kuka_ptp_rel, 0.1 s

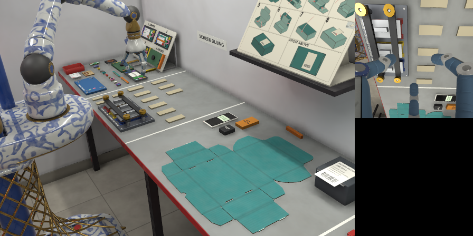R joints -57 46 -52 94 38 61 22, 516 181 189, -1 -3 -100, 88 -48 0, 70, tips 0 -43 146, 37 21 146, -37 22 147. Torso joints 558. Base. Camera -121 -1381 808, 41 78 -47, 86 -50 -7

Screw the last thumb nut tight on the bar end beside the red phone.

PTP_REL {A1 1.36, A2 0.21, A3 0.37, A4 -1.64, A5 -0.66, A6 0.91, A7 -1.85}
GRIP(70.2)
